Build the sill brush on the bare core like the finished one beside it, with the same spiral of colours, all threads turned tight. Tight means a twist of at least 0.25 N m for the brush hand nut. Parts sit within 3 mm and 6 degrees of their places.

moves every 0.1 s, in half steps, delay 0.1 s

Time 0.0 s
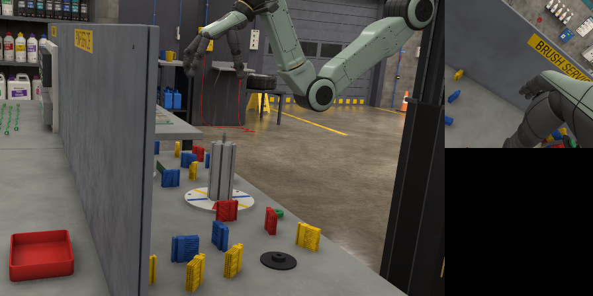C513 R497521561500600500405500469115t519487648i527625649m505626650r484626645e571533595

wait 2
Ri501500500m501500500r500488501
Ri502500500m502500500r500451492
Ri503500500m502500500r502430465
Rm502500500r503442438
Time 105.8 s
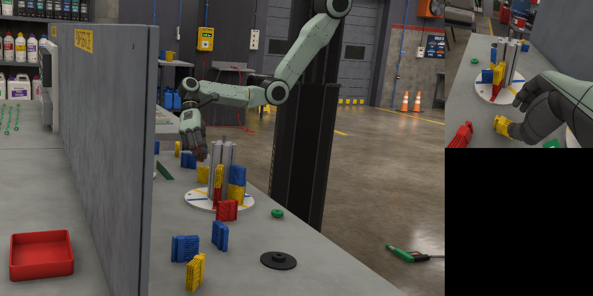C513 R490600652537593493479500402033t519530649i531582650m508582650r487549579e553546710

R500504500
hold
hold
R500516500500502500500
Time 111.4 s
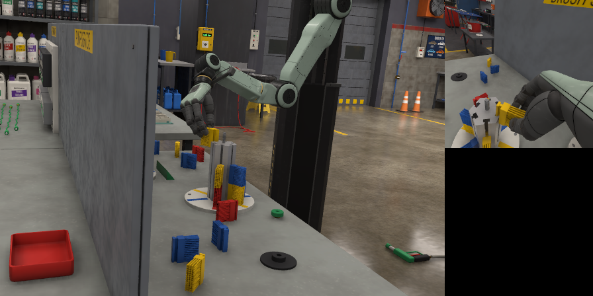C513 R492574617531591473440496420014t520539648i531573650m508572650r486552567e561548700

R500572500
R500586500
R500590500
R500588500500500503500
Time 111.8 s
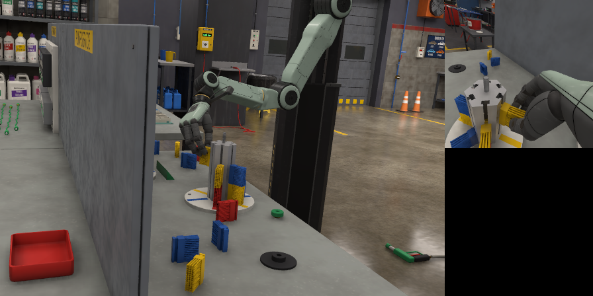C513 R492592616532591473440497420014t520539648i531573650m508572650r486552567e563549701

R501580502
R501568502
R500552500
R500536500
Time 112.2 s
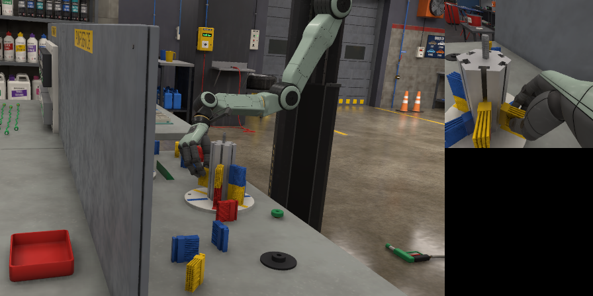C513 R492608617531591473440496420014t520539648i531573650m508572650r486552567e563549701

R500522500
R500512500
hold
hold
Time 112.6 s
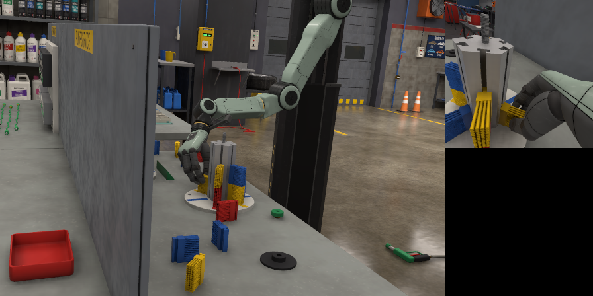C513 R492611617531591472440496420014t520539648i531573650m508572650r486552567e563549701

Rt500513496i499494498m500493497
Rt500505499i500498499m500498499
Rt500499500i500501500m500501500
hold
Rt500499500i500501500
Ri500501500m500501500
Rt500498500i500502500m500502500
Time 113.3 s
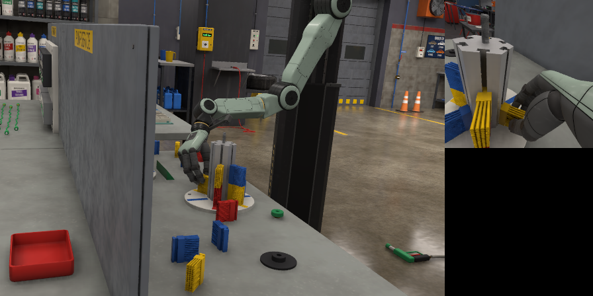C513 R492611617530591473440496420018t519537649i531574650m508573650r486552567e563549701

hold
R500496500t500499500r500500501
R500474500t500496500i500504500m500505500r500498506
R497452505t500495500i500506500m500507500
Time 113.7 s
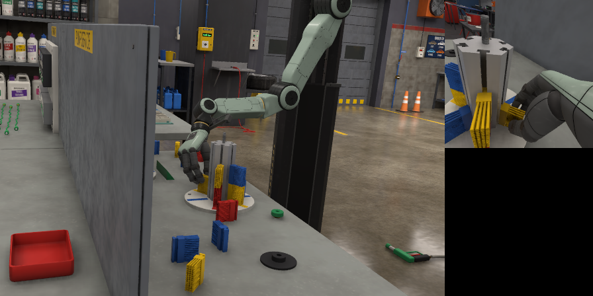C513 R492610617530591472440496420021t519535649i531576650m508575650r486552568e563549701

R475454533503504503500r500499506
R454466563505510506500r500499506
R446476582512518511500t500499500r500499506
R451482589517522515500
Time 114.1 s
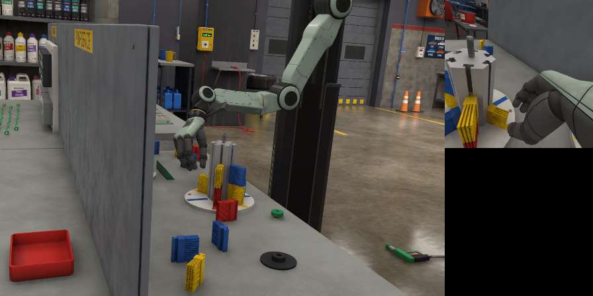C513 R483600629523594474434496425032t519531649i531582650m508582650r487549577e564550706

R458486591518524516500
R462488593520526515500r500500501
R464492596523526515500
R464494596523524515500
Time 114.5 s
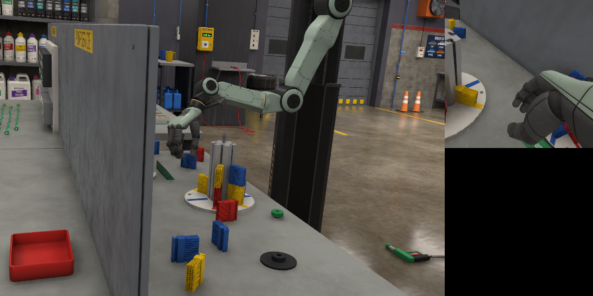C513 R474598650508599485421497438032t519530649i531582650m508582650r487549579e570554711

R463496597523524515500
R464496596523526512500
R463496594524526511500
R460496594526526510500
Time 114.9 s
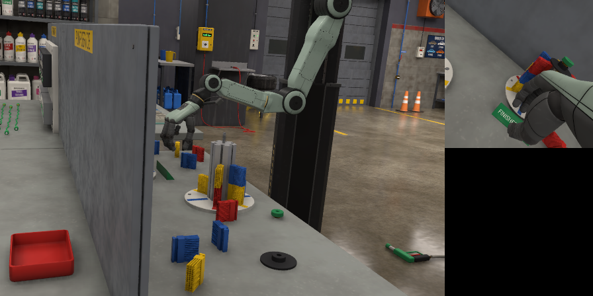C513 R465597671498600501411498454032t519530649i531582650m508582650r487549579e572555714

R453496592526524510500
R447498587525524508500
R435498579526526507500
R424498562526526507500
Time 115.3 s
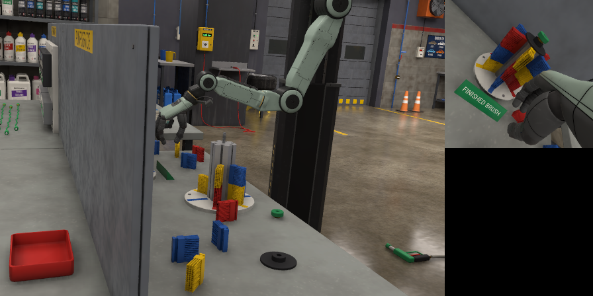C513 R455596689494598517405500469032t519530649i531582650m508582650r487549579e569554715

R415504535522520505500
R416510511518514503500
R440522499513508503500
R468530498505504503500
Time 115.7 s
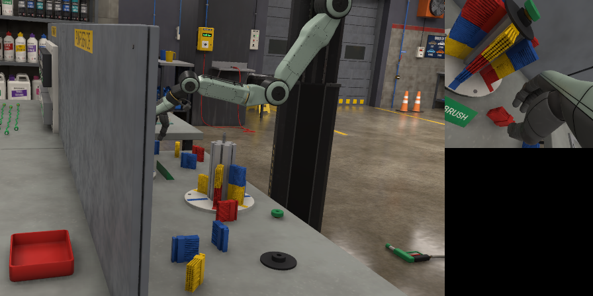C513 R437599697495594533401501484032t519530649i531582650m508582650r487549579e552545710

R489522499
R499508498
hold
hold
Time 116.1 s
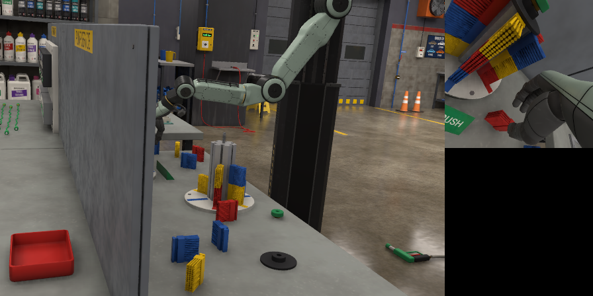C513 R435602697495594534401500484032t519530649i531582650m508582650r487549579e551544710

hold
hold
R502516499
R502532499
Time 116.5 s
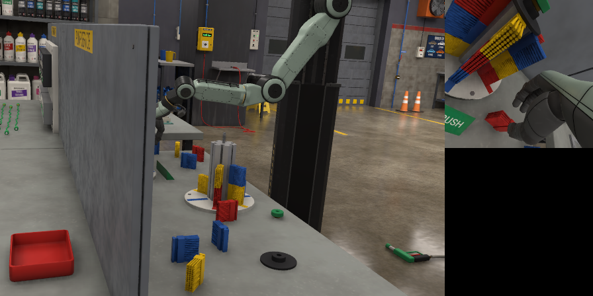C513 R435602697494594534401500484032t519530649i531582650m508582650r487549579e551544710

R500542500
R500542500t500502500i500499500m500498500
R500536500t500505500i500496500m500494500
R500528500500500500500t500509500i500492500m500491500
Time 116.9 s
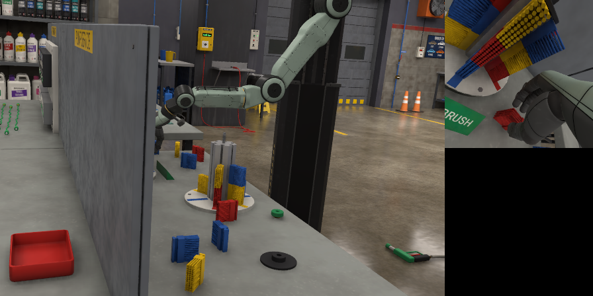C513 R435611697495594534401500484030t519531649i531581650m508581650r487549579e550544709

Rt500510500i500490500m500489499
R502504499t500506500i500490500m500494499
Rt500499500i500498500m500500499
Rt501508497i499499499m500497498r500500499
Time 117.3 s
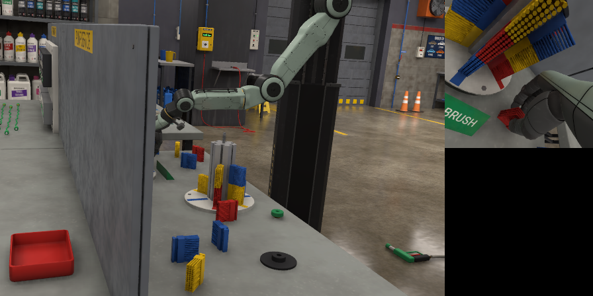C513 R435614697495594534401500484016t519537649i531572650m508573650r487549579e549543709

Rt502516495i499497498m500493497r500500496
Rt502520493i498493497m500490496
R501496502t502518494i499491497r500500496
R508476501r500500497
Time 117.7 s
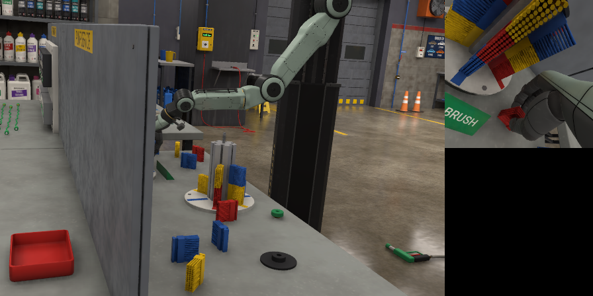C513 R435614697495594534401500484014t520540648i530573650m508572650r487549576e549543709

R520456499500498500500i499491497r500500497
R542452497500494500500r500501497
R560458498500490500500
R568460499500486500500r500501497
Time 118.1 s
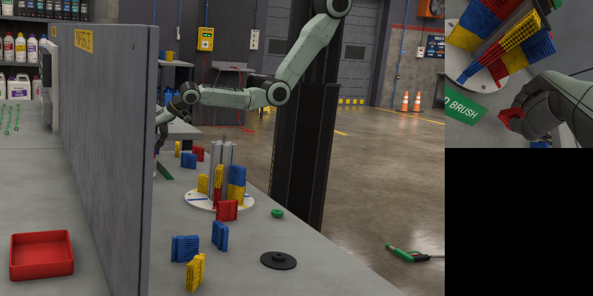C513 R442605696493594533402500481014t520540648i531573650m509572650r487549572e556547711

R576462498502480499500
R583464497500476497500r500501497
R590462497500470497500
R597458499500466500500
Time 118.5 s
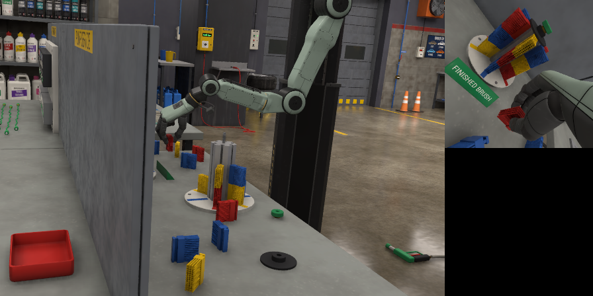C513 R459597696488594532406499465014t520540648i531573650m509572650r487551569e572555715

R601458498500464500500
R603460497500464497500
R602460492500464497500
R600458486500464497500
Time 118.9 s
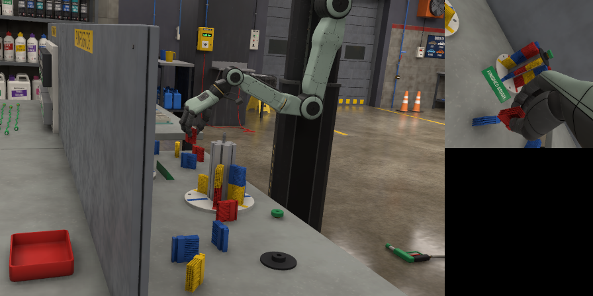C513 R484586694478594526421499438014t520540648i531573650m509572650r487551568e595560722

R595456477500464497500
R592454467500464497500
R586452456500464497500
R578450447499464498500
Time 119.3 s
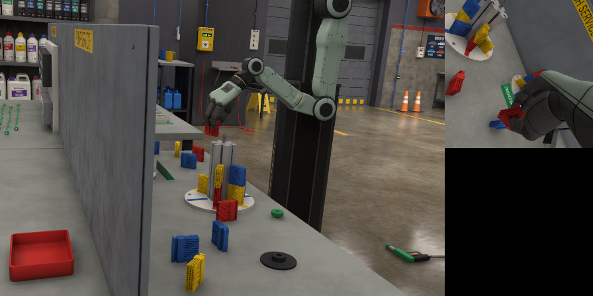C513 R504576687471594520441499419014t520540648i531573650m509572650r487551568e607561725

R566450436499464498500
R558452425500464497500
R546452417500464497500
R536452411499464498500
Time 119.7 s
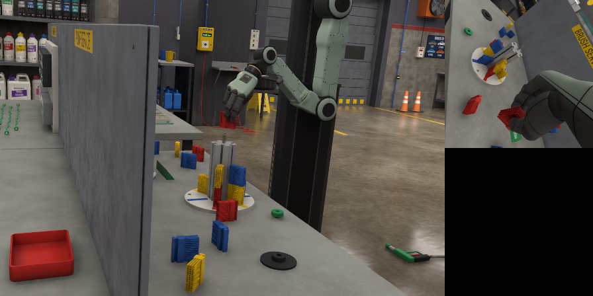C513 R516566674467594513462499407014t520540648i531573650m509572650r487551568e606561725

R527454406499464498500
R517456404499462498500
R511460399497462497500
R507462397497464497500
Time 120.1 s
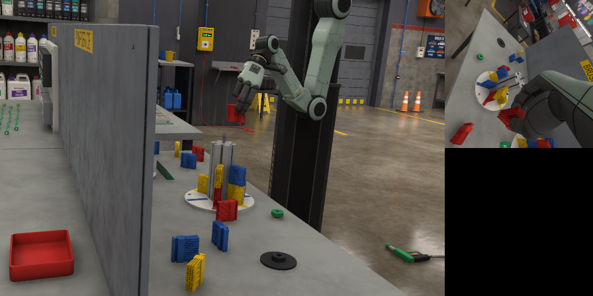C513 R521555650465594502492499400014t520540648i531573650m509572650r487551568e590559715

R504468397499464498500
R505474395499464498500
R507488394499464498500
R505504395497466500500
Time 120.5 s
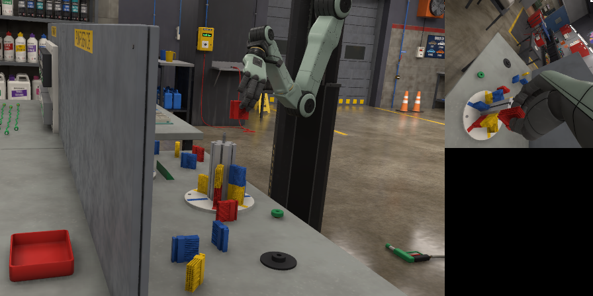C513 R523550627467594493519500402014t520540648i531573650m509572650r487551568e578554701

R503532412497472500500
R503558433497480500500
R503562462497490500500
R501552486497496500500
